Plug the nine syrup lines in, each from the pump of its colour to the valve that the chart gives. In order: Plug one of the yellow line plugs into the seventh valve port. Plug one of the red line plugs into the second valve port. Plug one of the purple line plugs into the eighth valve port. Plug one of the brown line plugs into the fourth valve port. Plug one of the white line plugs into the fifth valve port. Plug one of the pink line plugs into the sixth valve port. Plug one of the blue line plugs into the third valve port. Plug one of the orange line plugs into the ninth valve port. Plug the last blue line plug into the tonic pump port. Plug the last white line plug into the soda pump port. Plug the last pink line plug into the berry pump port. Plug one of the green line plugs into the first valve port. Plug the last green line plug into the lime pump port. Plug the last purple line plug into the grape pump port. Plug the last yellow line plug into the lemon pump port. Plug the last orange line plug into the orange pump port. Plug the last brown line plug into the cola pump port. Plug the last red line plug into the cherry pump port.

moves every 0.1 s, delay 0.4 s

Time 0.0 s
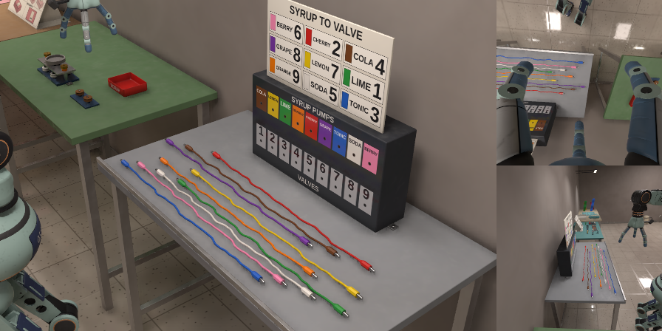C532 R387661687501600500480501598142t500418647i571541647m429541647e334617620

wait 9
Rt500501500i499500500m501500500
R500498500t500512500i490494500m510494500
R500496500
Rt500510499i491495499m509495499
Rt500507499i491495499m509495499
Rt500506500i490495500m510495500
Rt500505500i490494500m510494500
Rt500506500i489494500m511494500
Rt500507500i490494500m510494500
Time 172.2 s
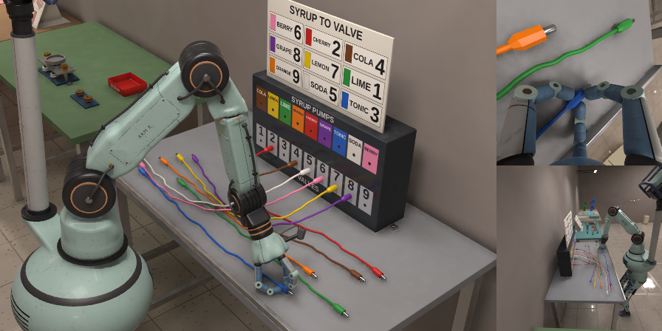C532 R521774550538584460466473410018t500483631i515509631m486510631e475638574

Ri501501500m498500500
Ri501501501m498500501
Rt500499501
hold
Rt500504502i497498501m503498501
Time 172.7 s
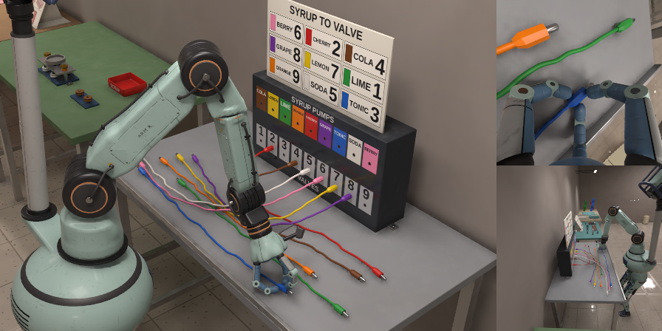C532 R520774551538584460466472410025t500479631i518510631m483511631e475637575

R500501500t500504501
R500502500t500505500i496497500m504497500
R500503500t500504500i500500499m504497500
R500503500t500504500i501500500m504497500
R500504499t500499500i497499499m501499499
R500505499t500500498i493496497m503497497
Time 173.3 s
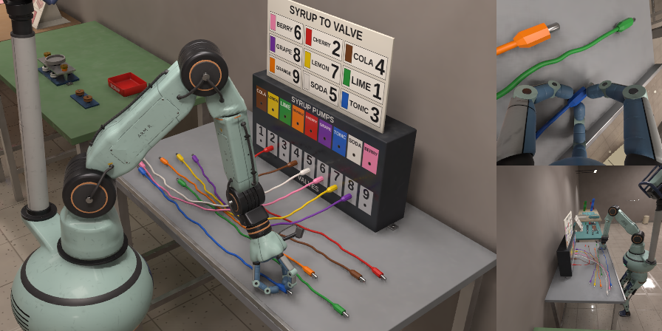C532 R520774551538584460466473410021t500482632i516509633m484509633e475637575

Rt500501498i492496496m504496496
hold
Ri493497497m503497498
hold
hold
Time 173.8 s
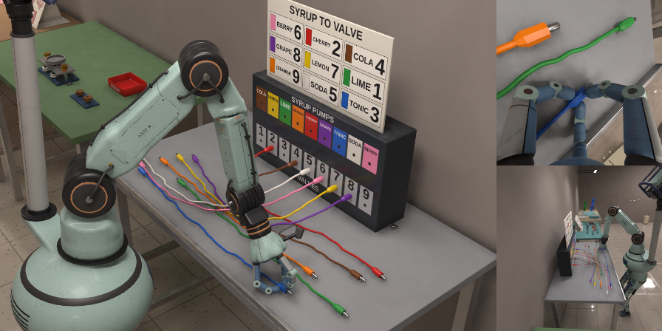C532 R520775551538584460466473410018t500484631i517509632m487509632e475638575

hold
R499498500494500495500t500504498i493496496m505495496
R499491501488500489500t500507497i489494494m509492494
R499486501485500487500t500507496i490494493m510493493
R499485501485500487500
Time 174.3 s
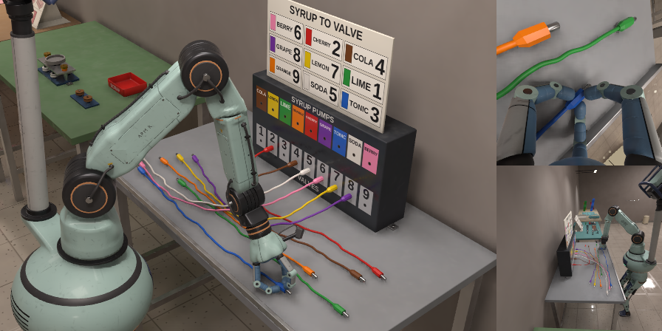C532 R520775551538584461466473410016t500484631i514508631m487509631e475638575

R498485501486500487500i492495494m510493492
R499483503486499487500t500508495
R498478509490494491500i493496495
R497473518495488495500
R496477530499485499500t500506496i495497497m508493494
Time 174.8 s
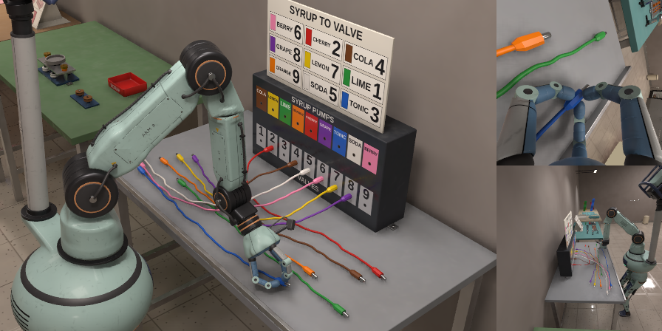C532 R520767551554562443459461418014t500484631i512506631m487508632e476642585

R496485542501484501500t500505497i497498498m506494495
R496490547501483502500t500506496i495498497m507493494
R496492547501484502500t500505497i496498498
R497492548501484502500t500506496i495497497m507492494
R496492547501484503500t500507495i494496496m509491492
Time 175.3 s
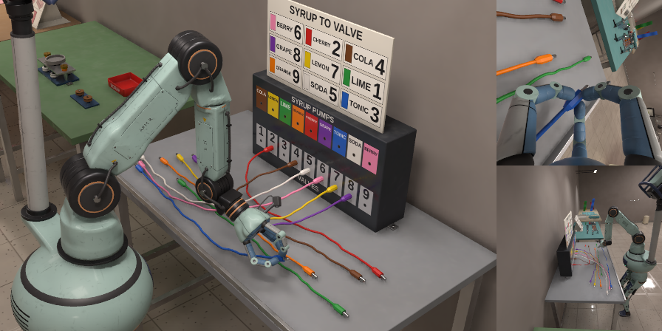C532 R519755564571553453473458413014t500484631i512506631m487508632e467636591

R496492547501484503500t500508495
R496492547501484503500
R497492549501483503500
R497492548501483503500
R497492548501483503500
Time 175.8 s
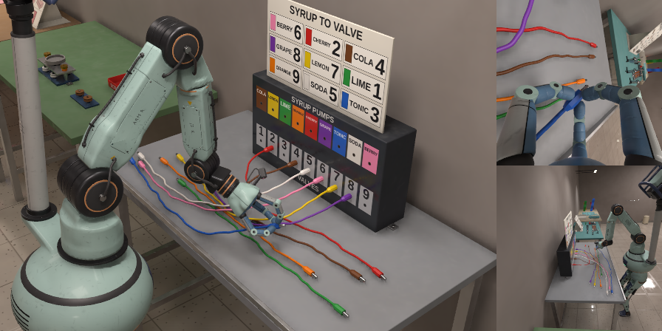C532 R517751591579556476502458409014t500484631i512506631m487508632e456630596

R497492548501483502500
R497493547500484502500
R497494548500484503500m509490492
R497496548500484503500
R497498547500484503500
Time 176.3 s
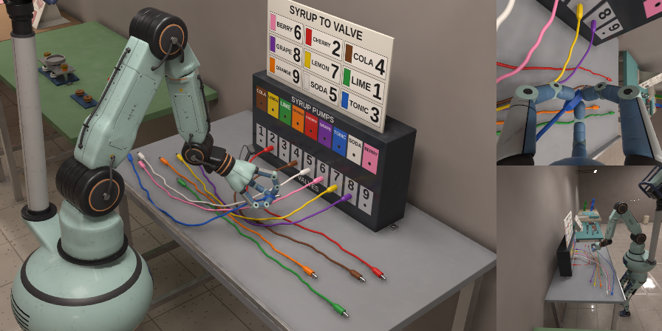C532 R515747618580560501531460414014t500484632i512506631m487508632e448626598

R497499549500483503500
R497499548500483503500
R497500548500483502500
R498502547500484502500t500508494i494497497m508489491
R498507547500485502500
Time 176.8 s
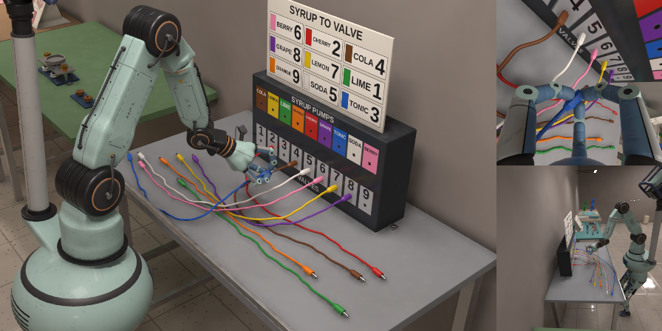C532 R513745645573564523557461428014t500484632i512506631m487508632e445626601

R498514544499487502500
R499520534500492502500
R500522523
R504520515
R508514510500500500500t500508495i498498499m507490493
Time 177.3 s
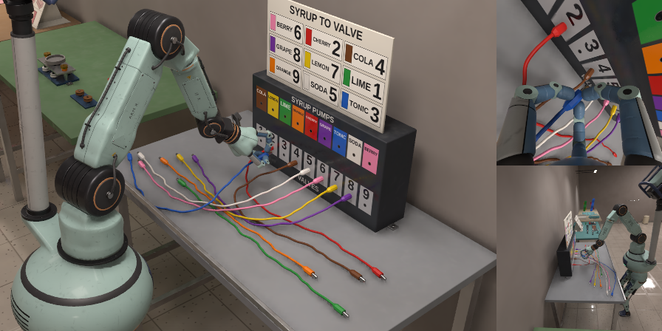C532 R511748671562567541576462448014t500484631i511506631m487507632e448632608

R509508507t500507496i500499500m506492494
R508505506
R507502505
R506500504
R504500503
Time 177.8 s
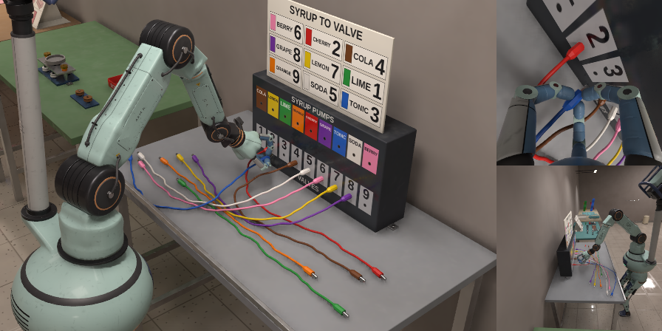C532 R514757680560568542578463449014t500484632i511506631m486507632e452640615

R503500502
hold
hold
hold
R495498497
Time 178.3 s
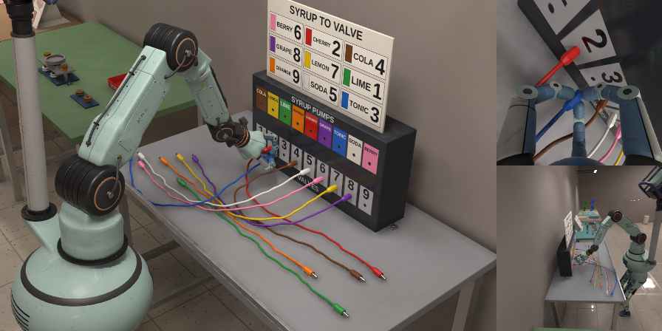C532 R517758682560568543578463449014t500484632i512506631m487507632e453642616

R490495493
R488491489500501500500
R490487485500503500500t500507495i501499500
R495481478499507501500
R499477472499512502500
R501479465499514502500m507492494
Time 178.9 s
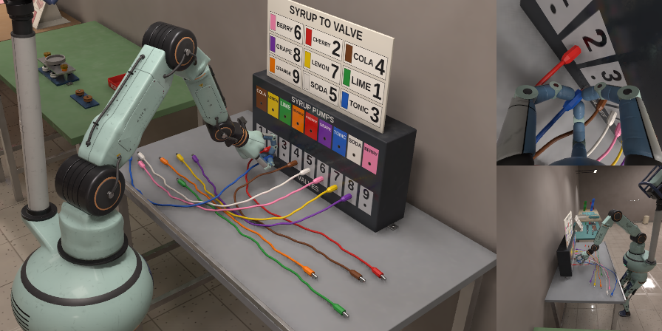C532 R514756680560568543578463449014t500484632i512506631m487507632e451639614

R502487460499514502500t500508494i498499499m508491492
R503494458499514503500t500509493i496499498m509490491
R504498458499515503500
R504499458498514502500
R504500457498514502500
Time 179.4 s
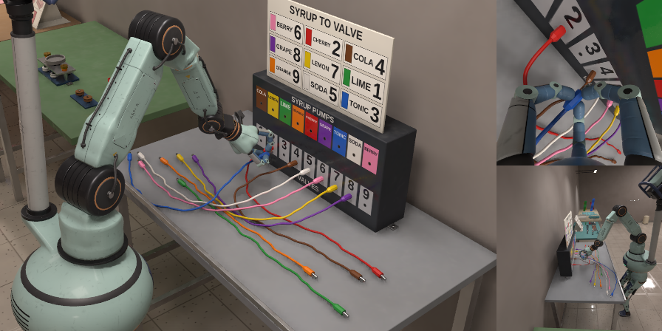C532 R513746665565569531569464437014t500484631i513505631m487507632e445629605

R503501457499514502500
R503501457499514502500
R503501457499514502500
R504503457500514502500
R504505458500514502500
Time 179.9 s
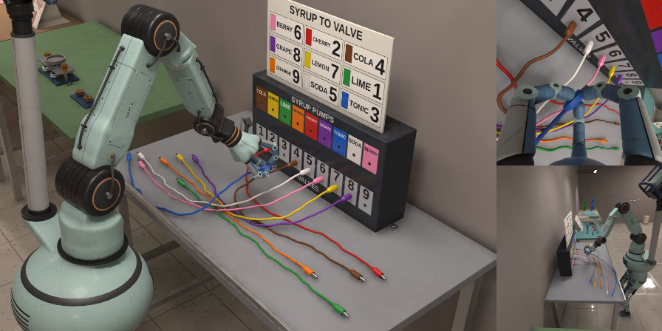C532 R515745641568573513552466422014t500484631i512505631m486507632e444624598

R504506458499514502500t500508494i499500500m508490492
R503507459499513502500i498500499m509490491
R503507458500513502500t500509493i497499499m510489490
R503508458500514502500t500509494i498500500m509490491
R504508458500514502500t500507495i499501501m507491493
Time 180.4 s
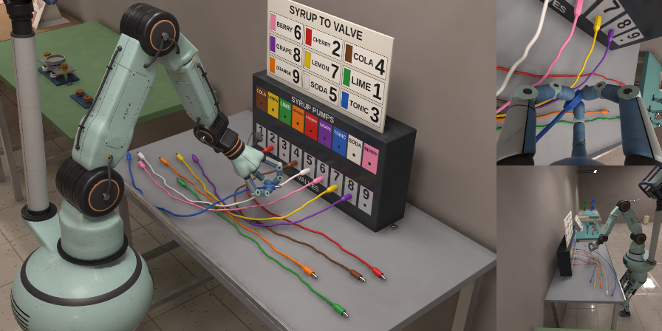C532 R516747617566575496531467411014t500484631i512505631m486507632e446622592

R504508458500514502500t500508495i498500500m508490492
R503508459501513502500i500501500m508491492
R503508458501513502500t500507495m507492493
R504508458500513502500
R504508457500514502500i500501501
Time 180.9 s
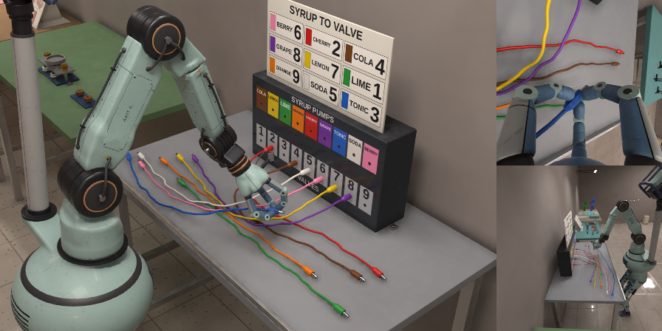C532 R518751594560578480510468406014t500484631i512506631m486507632e451623587

R504508458501514502500i500500501m508492493
R504509459501514502500
R503512460501513502500
R503518464501512501500m507492493
R503524468501512501500
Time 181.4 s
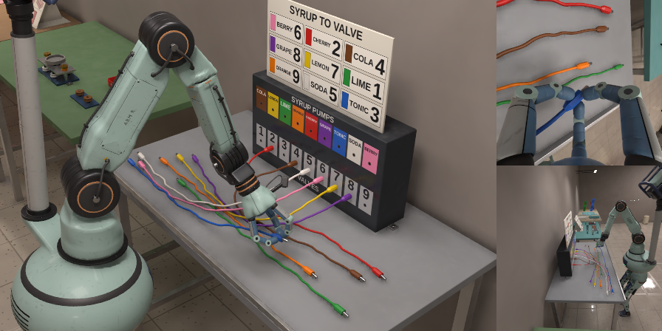C532 R520755571550580468487470405015t500484631i512506632m486507631e457625580

R502527479i498499499m508491492
R501526490500502500500t500508495i497498499m509490492
R500521497t500509494i496498498m510490491
R499515499t500508495i498499499m509491492
R499508500t500506495i500501500m507492493
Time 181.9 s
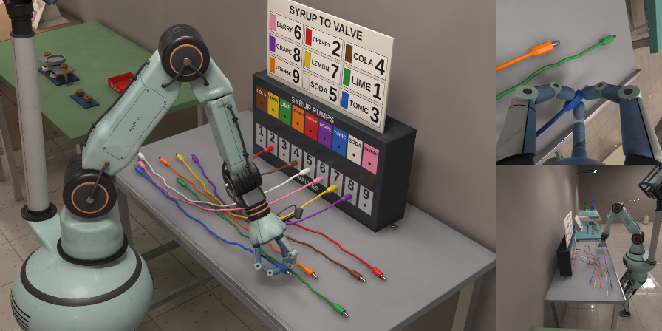C532 R521765551539583460466472410015t500484631i513506632m486508631e469632574

Rt500506496
hold
Ri500500501
hold
Rt500505497m506494495
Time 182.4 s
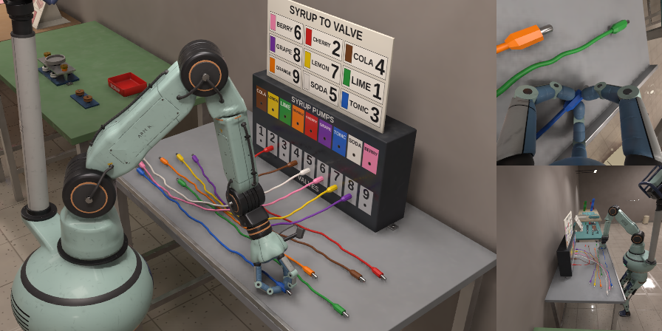C532 R521773549539583459466472410014t500484631i512506631m486507631e475637574

Rt500502499m502498499
Rt500499500i501501500m499501500
Rt500497500i503502500m497502500
Rt500495500i505503500m495502500
Rt500494500i506504500m495503500
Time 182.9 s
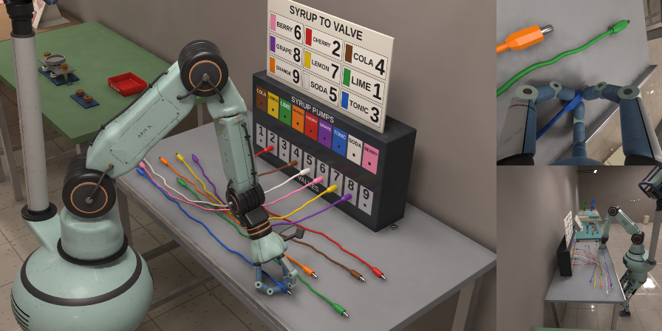C532 R521773549539583459466472410015t500484631i512506632m486508631e475637574

Rt500496501
Rm498501501
hold
hold
hold
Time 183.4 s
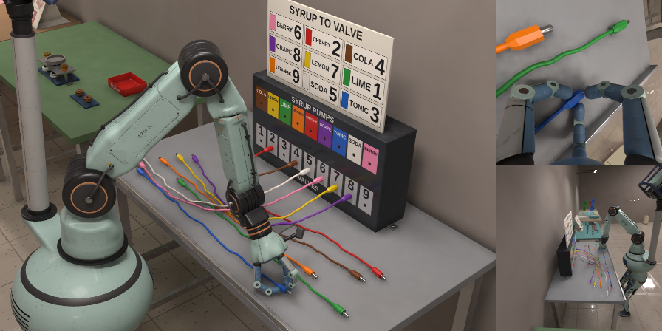C532 R521773549539583459466472410026t500478632i517510632m482511632e475637574

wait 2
R500496500
R500492500
R500488500
R500484501
R495478505
R491475510501500501500
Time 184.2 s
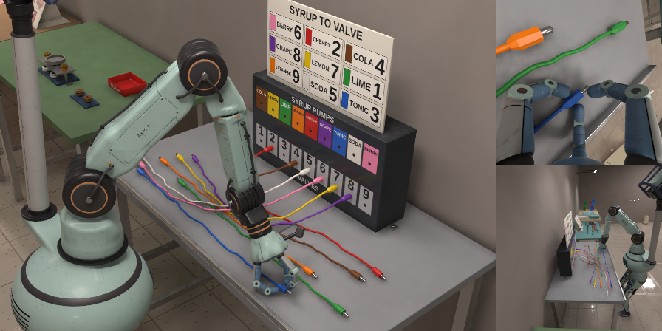C532 R521772549539583459466472410029t500477632i519511632m480511633e473636574

R490487511
R492504508
R496511505500500501500
R499509502
R500505500
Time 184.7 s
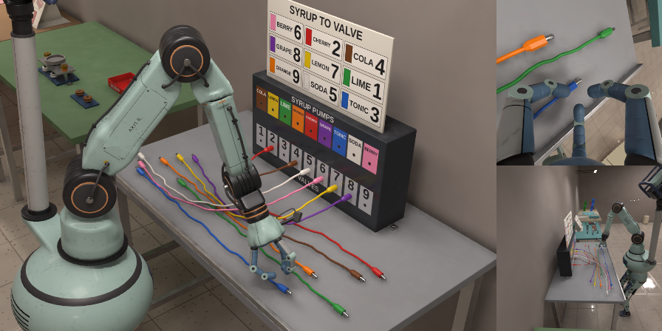C532 R518762553539583460466473410029t500477632i519511632m480511633e464628574

hold
hold
R502505497500502500500
R504510494500503500500
R505512494500503500500
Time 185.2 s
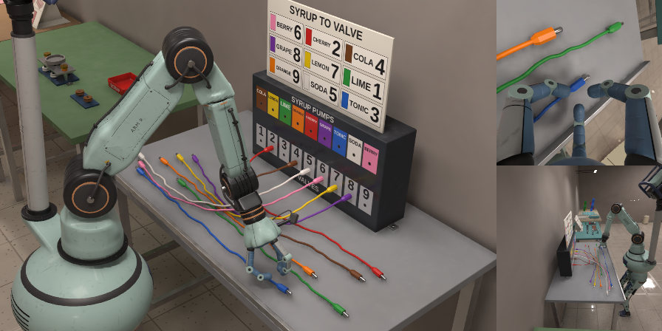C532 R517766554538584460466472410029t500477632i519511632m480511633e467630576

R505511495500502500500
R504510496500502500500
R502508497
R501507498
R501505500
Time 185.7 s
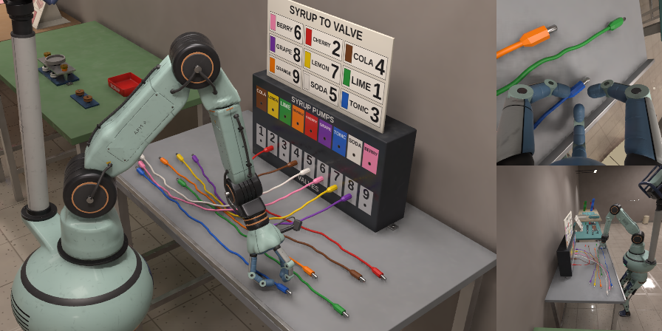C532 R519770551536584459463472411029t500477632i519511632m480511633e471634575

R500504500
R500504500
hold
hold
R499501502t500506500i496498500m504497500
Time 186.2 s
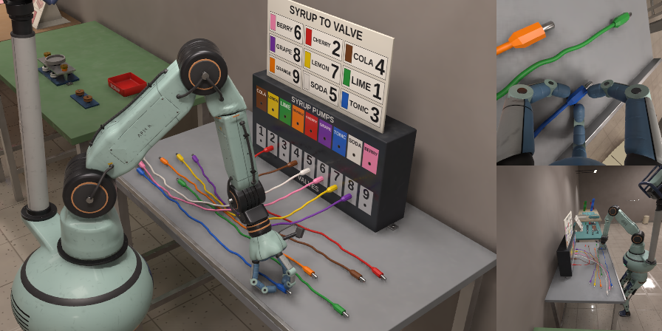C532 R519774551536584458462472412029t500477632i519511632m480511633e474637575

R498501503
R498502502i500500501
R499503501t500503500i502501500m504498500
Rt500503500m504497500
R500503500t500498501i499499500m500499500
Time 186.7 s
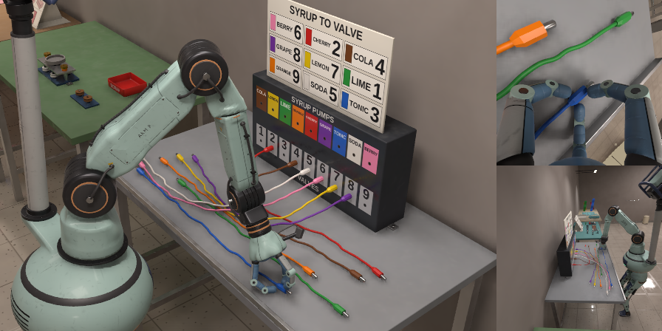C532 R519774551536584458462473412022t500482632i517510632m483510632e475637576

R500504499t500500499i495497498m502497498
Rt500501498i493496496m503496496
R500504500i494497497
R500504500t500502499m503496498
Rt500502500
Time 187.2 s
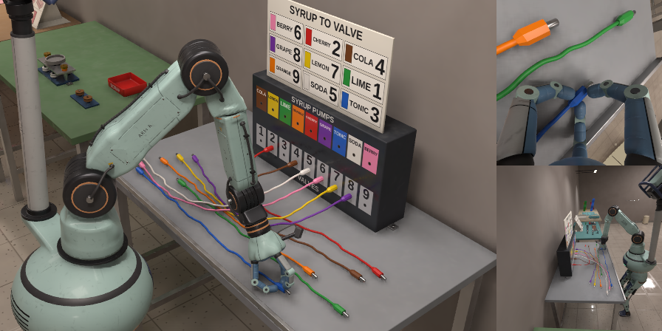C532 R519774552536584459462473412019t500484632i518510633m487509632e475638576

hold
hold
R500502500t500501500i498499499m501498499
R500500500t500500499i499500500m500499500
Rt500498500i502501500m498501500
R500500500t500496500i504502500m496502500
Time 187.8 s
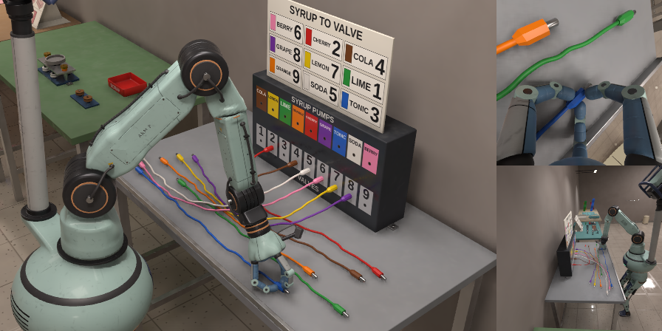C532 R519775552536584459462473412017t500484631i515509631m487509631e475638576

R499500501t500496500
R499499502i502501500
R498500502
R498500502t500498501m499501500
Rm498501501
